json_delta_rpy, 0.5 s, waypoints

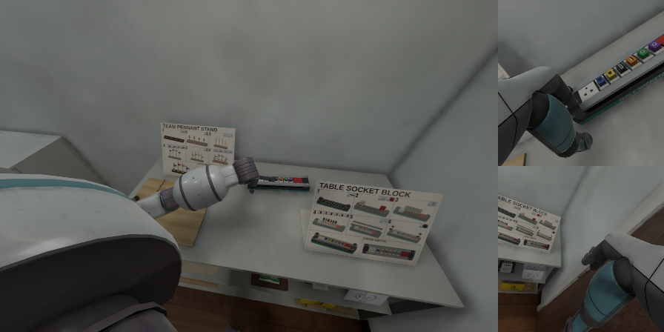R 152 -500 588, 0 0 -100, 100 0 0, 119, tips 21 -14 152, 30 130 154, 6 130 154. L 570 328 74, -3 -1 -100, -87 -50 3, 15, tips 21 -32 153, 23 -82 155, 8 -54 92. Base. Head 34 44. Camera 125 45 730, 59 40 -70, 56 -83 0

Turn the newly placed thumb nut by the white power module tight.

{"right": {"position": {"x": -0.9, "y": 1.4, "z": 0.7}, "rotation": {"roll": -0.1, "pitch": -0.1, "yaw": 0.0}, "thumb": {"thumb_x": 0.0, "thumb_y": 0.2, "thumb_z": 0.0}, "index": {"index_x": 0.0, "index_y": -0.2, "index_z": 0.1}, "middle": {"middle_x": -0.1, "middle_y": -0.1, "middle_z": 0.0}}, "left": {"position": {"x": 15.5, "y": 37.0, "z": -0.3}, "rotation": {"roll": 0.0, "pitch": 0.1, "yaw": 0.1}, "thumb": {"thumb_x": -0.1, "thumb_y": -0.1, "thumb_z": 0.0}, "index": {"index_x": 0.0, "index_y": -1.1, "index_z": -0.1}, "middle": {"middle_x": -0.1, "middle_y": -0.1, "middle_z": 0.0}}, "base": {"forward": -0.2, "left": 0.0, "turn_left": 0.0}}
